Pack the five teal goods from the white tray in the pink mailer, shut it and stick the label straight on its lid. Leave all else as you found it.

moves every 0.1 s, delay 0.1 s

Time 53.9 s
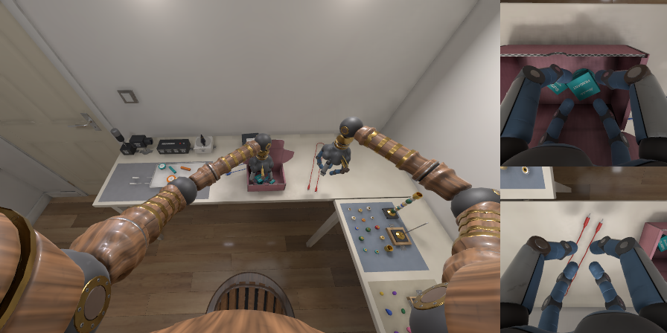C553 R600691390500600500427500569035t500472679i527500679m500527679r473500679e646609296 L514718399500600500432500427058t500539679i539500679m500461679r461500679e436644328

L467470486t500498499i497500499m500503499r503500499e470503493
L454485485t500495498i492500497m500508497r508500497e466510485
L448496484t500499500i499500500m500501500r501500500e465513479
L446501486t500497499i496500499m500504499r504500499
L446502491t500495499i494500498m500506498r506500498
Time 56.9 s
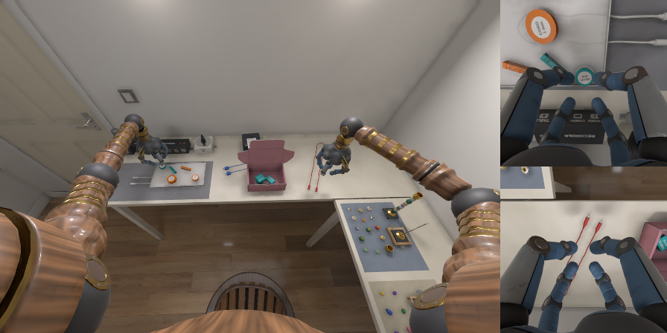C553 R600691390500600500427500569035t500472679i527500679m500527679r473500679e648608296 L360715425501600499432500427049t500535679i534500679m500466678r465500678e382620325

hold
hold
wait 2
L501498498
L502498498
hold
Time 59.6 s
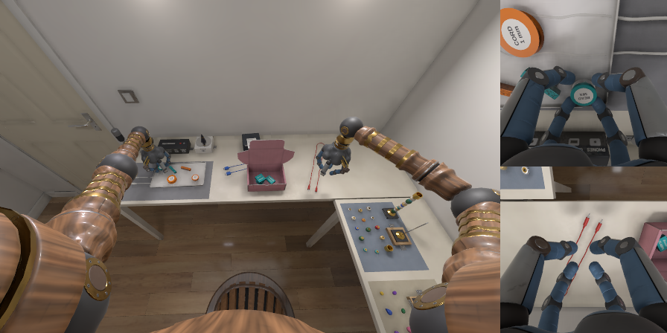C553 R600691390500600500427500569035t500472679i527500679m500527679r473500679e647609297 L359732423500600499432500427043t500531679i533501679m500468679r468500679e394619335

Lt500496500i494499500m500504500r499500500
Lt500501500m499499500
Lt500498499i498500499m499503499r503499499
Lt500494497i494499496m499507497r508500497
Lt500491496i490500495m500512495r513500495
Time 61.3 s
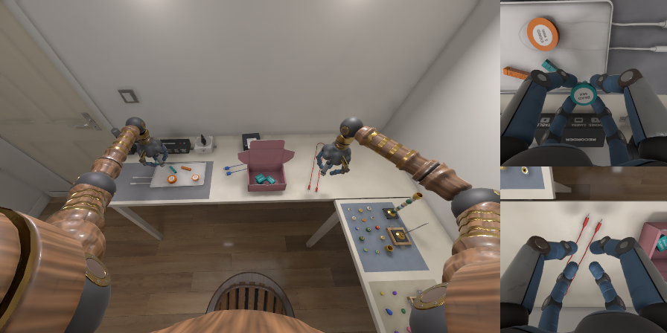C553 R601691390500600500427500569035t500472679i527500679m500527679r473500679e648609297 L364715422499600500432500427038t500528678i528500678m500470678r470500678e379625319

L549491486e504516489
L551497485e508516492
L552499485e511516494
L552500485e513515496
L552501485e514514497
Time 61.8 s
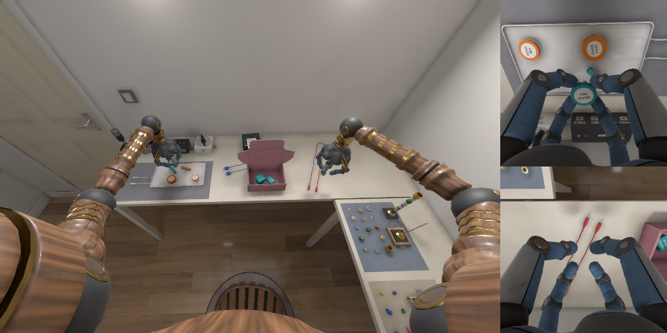C553 R600691390500600500427500569035t500472679i527500679m500527679r473500679e647609297 L389709415499600500432500427038t500528678i528500678m500470678r470500678e378635310

L551500485e514513498
L551500485e515512500
L551499485e516511501
L550499485e518510502
L550500485e518509503
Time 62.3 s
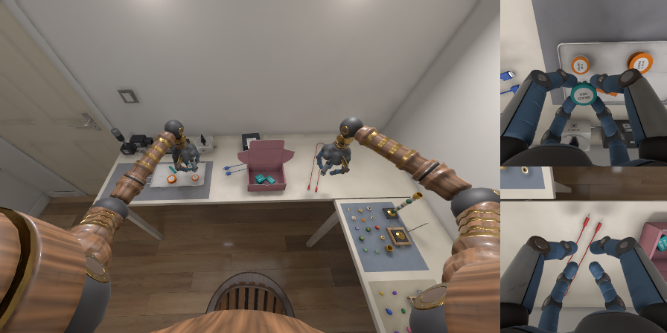C553 R600691390500600500427500569035t500472679i527500679m500527679r473500679e647608297 L420709406500600500432500427038t500528678i528500678m500470678r470500678e387644307

L551500485e519509505
L551500485i490500496m501511495e520508506
L550500486e520507506
L550500485e521506507
L550500485e522505508
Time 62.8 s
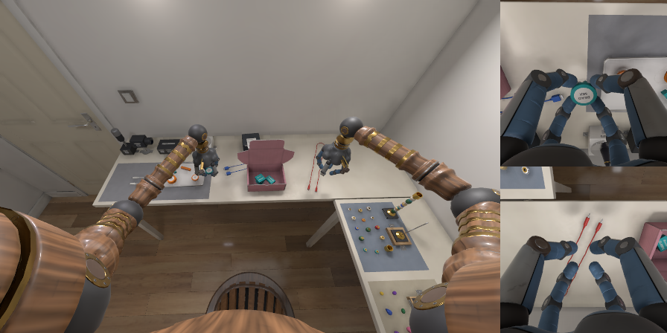C553 R600691390500600500427500569035t500472679i527500679m500527679r473500679e647609297 L445709400500600500432500427038t500528678i528500678m501470678r470500678e395649308

L549499486e522504509
L550500485e523503510
L550500486e525502511
L550499488e526500513
L550499494e528496518
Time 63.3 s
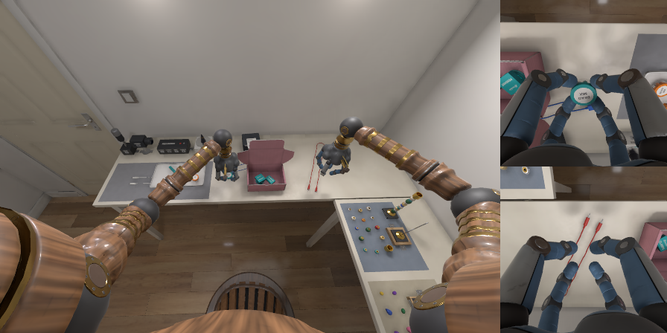C553 R600691390500600500427500569035t500472679i527500679m500527679r473500679e647609297 L473710392499600499432499427038t500528678i528500678m501470678r470500678e407652312

L551500501e531491522
L551500506e534488525
L551500507e536486525
L550499509
L550499509
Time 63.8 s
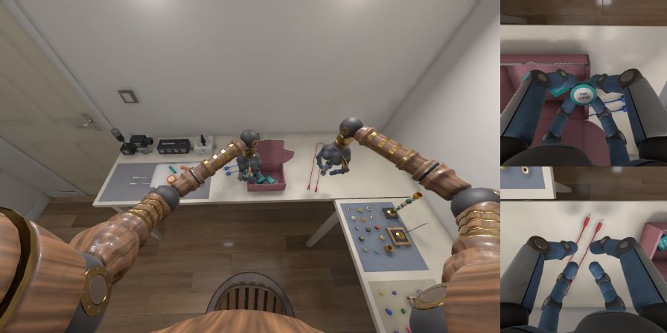C553 R600691390500600500427500569035t500472679i527500679m500527679r473500679e647609297 L502710393499600499432499427038t500528678i528500678m501470678r470500678e425647323

L548498508
L546498508r510501495
L537499506
L526499505
L513499502
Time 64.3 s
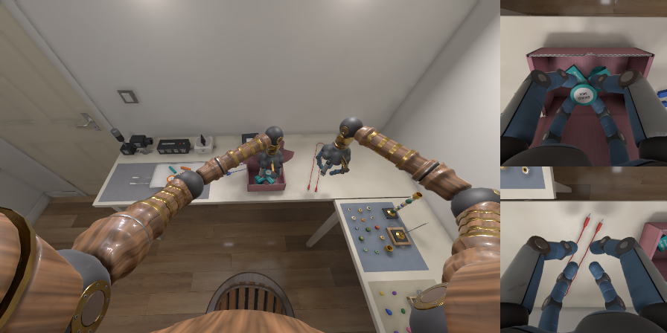C553 R600691390500600500427500569035t500472679i527500679m500527679r473500679e646609297 L527710397499600499432498427038t500528678i528500678m501471678r470500678e446638333

hold
hold
L498499499
hold
hold
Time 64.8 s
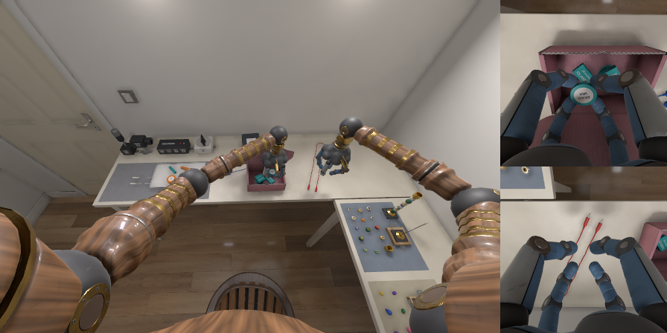C553 R600691390500600500427500569035t500472679i527500679m500527679r473500679e647609297 L531710398500600499432499427038t500528678i528500678m501471678r470500678e449637333

hold
L497499500
hold
hold
hold
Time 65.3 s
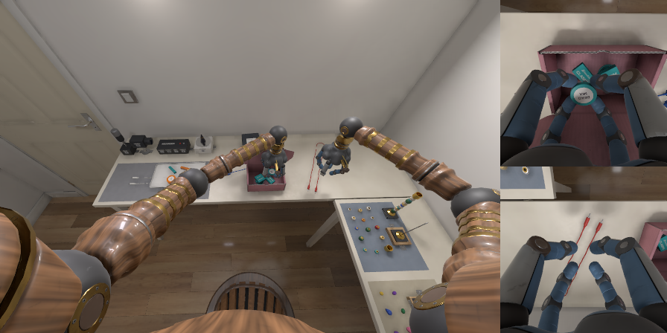C553 R600691390500600500427500569035t500472679i527500679m500527679r473500679e646609297 L531710399500600499432499427038t500528678i528500678m501471678r470500678e449637333

hold
L499508502e505495503
L499517505e508495503
L498523505
L499526504
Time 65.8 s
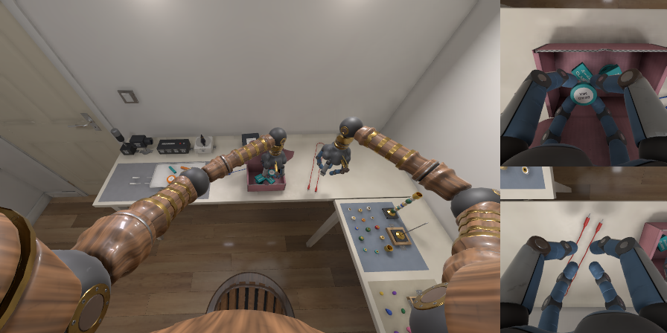C553 R600691390500600500427500569035t500472679i527500679m500527679r473500679e646608297 L531715400500600499432499427038t500528678i528500678m501471678r470500678e450637334

L499526501
L498522499i489500495m501511495r510502496
L499516498
L499510499t500495497i492500496m501508496r507501497
L498505499t500498499i497500499m500503499r503500499
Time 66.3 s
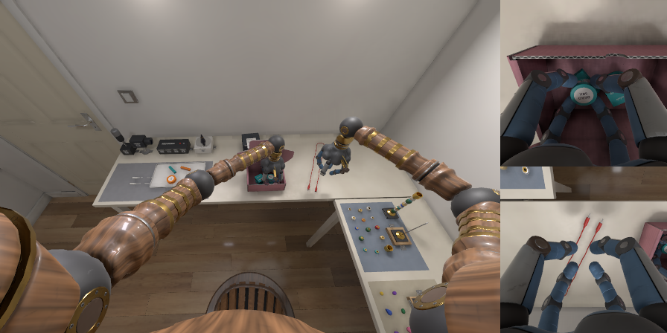C553 R600691390500600500427500569035t500472679i527500679m500527679r473500679e646608297 L531728401500600499432499427038t500529678i528501678m501471678r470501678e455638332

Lt500501500i501500500m500499500r499500500
Lt500501500i501500500m500498500
Lt500502500i502500500m500498500r498500500
Lt500502500i503500500m500498500r498500500
Lt500505500i506500500m500495500r495500500
hold
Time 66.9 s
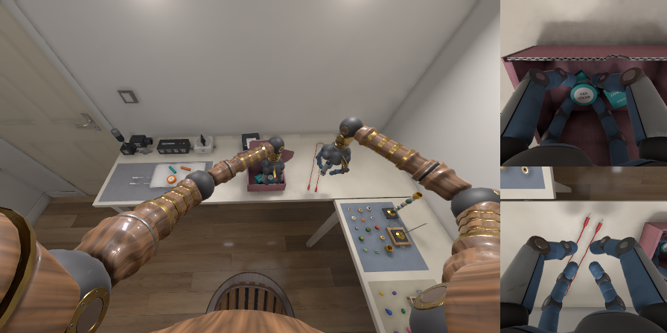C553 R600691390500600500427500569035t500472679i527500679m500527679r473500679e646608297 L531729401500600499432499427046t500533679i532501678m501467678r467501678e454638332

Lt500504500i504499500m499497500
hold
hold
hold
L499487498
L498473496
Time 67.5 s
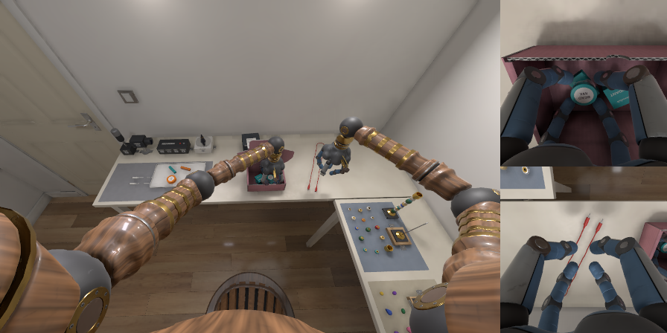C553 R600691390500600500427500569035t500472679i527500679m500527679r473500679e646608296 L531727401500600499432499427053t500537679i536500678m500464678r464501678e454638332

L493462493500499500500e485496505
L485458490500498500500t500498500i498500500m500501500r502499500e478498504
L469468490500496500500t500496500i496500500m500504500r504499500e470505497
L455483488499493500500t500496500e465513489
L448494488499492500500t500496500i496500500m500504500r504500500e463517483
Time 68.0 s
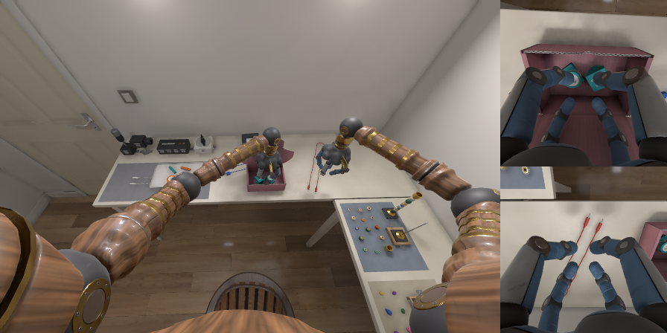C553 R600691390500600500427500569035t500472679i527500679m500527679r473500679e646609297 L519710397500600500437501422047t500533679i533500679m500467678r466500678e437642329

L446499489499492500500t500499500i499500500m500501500r501500500e465517481
L446502489499492501500t500496499i494500498m500505498r505500498e467515479
L446503489499492501500t500501500i499500500m500499500r500501500e470514477
L446503490499492501500t500497499i496500499m500504499r504500499e472513476
L445503492499492501500t500500501i501500501m500499501r499500501e474512477
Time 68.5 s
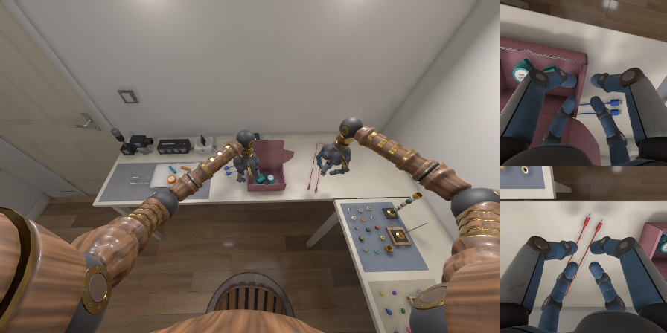C553 R600691390500600500427500569035t500472679i527500679m500527679r473500679e647609297 L493710392501600500448501414041t500531678i530500678m500470678r470500678e421651318

L445503499499492501500t500499500i499500500m500501500r501500500e477507482
L445502506499492501500t500496499i495500498m500505498r505500498e479502488
L447502511499491501500t500500501i501500501m500500501r500500501e481498493
L448502513500491501500e482496496
L448502514500492500500t500502501m500497502r497500502
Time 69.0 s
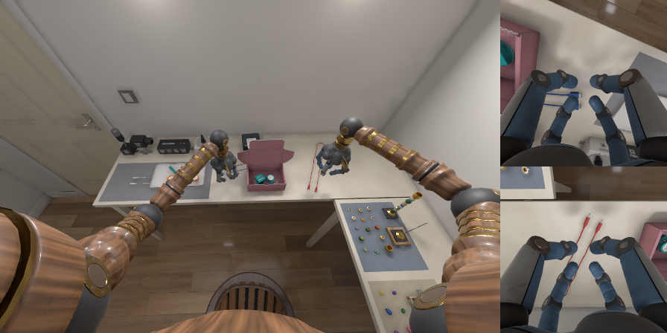C553 R600691390500600500427500569035t500472679i527500679m500527679r473500679e647609297 L464711395500600500462500407037t500529679i528500678m500472678r472500678e408655308

L448501514500492500500
L448501514500492501500
L448501514500492501500
L448501514500492500500e484490504
L448501515501492500500e483488505
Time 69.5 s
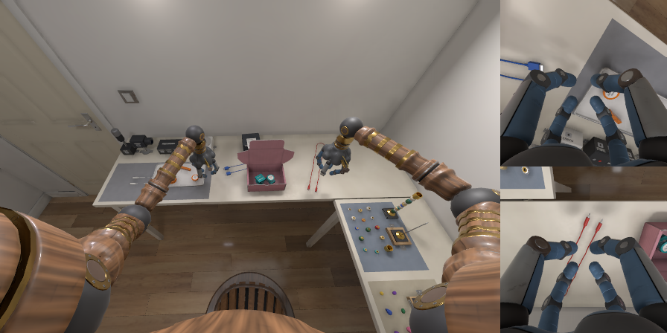C553 R600691390500600500427500569035t500472679i527500679m500527679r473500679e647609297 L433713404501600499479499402040t500530679i530500679m500470679r470500679e398652306

L448501514501492501500e485488506
L448501514500492501500e487487508
L449501514500492500500e488486510
L449500514501492500500e489484511
L449500514501492501500e490483512
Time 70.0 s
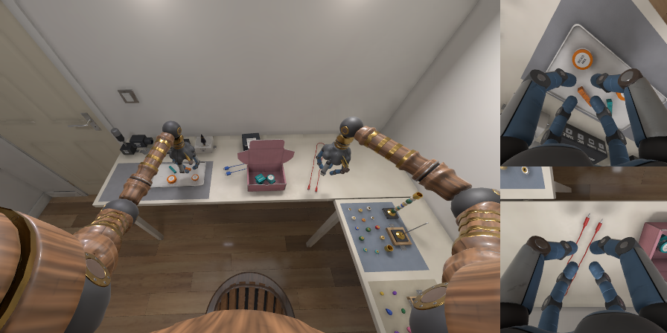C553 R600691390500600500427500569035t500472679i527500679m500527679r473500679e647609297 L407714411501600499492499400040t500530679i530500679m500470679r470500679e391646308

L449501514501492501500e491481515
L451501513501492501500e492481517
L454500512501493501500
L465500509501494500500
L477499506500496500500
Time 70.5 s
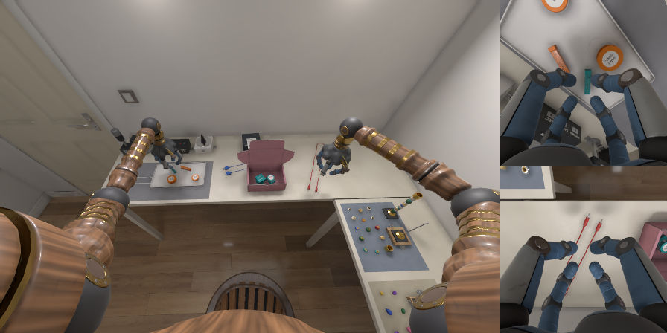C553 R600691390500600500427500569035t500472679i527500679m500527679r473500679e647609296 L381715419500600499507499400040t500530679i530500679m500470679r470500679e386637314

L489499502
L498499500501500501500
hold
hold
hold
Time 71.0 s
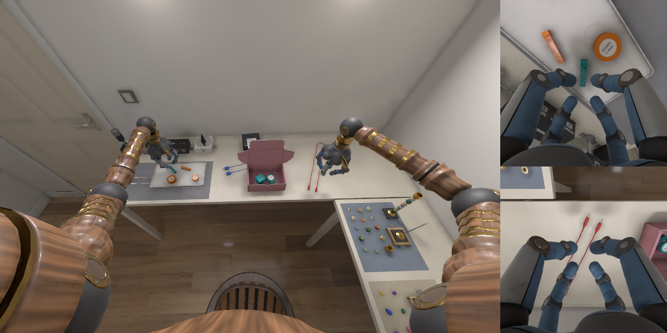C553 R600691390500600500427500569035t500472679i527500679m500527679r473500679e647609297 L377715421500600500509500400040t500530679i530500679m500470679r470500679e385634316

hold
hold
L501499498
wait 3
L500507499500501500500t500503500i502500500m500498500r498500500
L500516500500503500500
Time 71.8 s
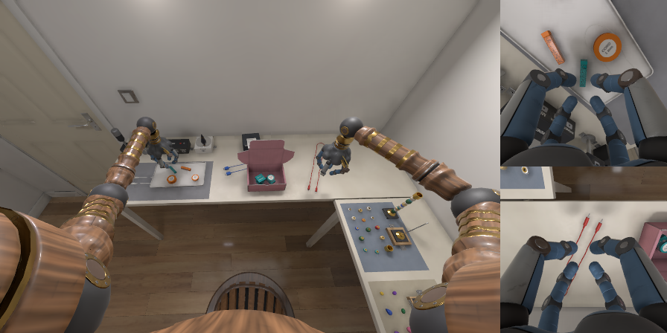C553 R600691390500600500427500569035t500472679i527500679m500527679r473500679e647609297 L377715421500600500509500400040t500530679i530500679m500470679r470500679e386635317

L501522500500504500500t500502500i502500500m500498500
L500524499500504500500
L500522499
L500518499
L501514498
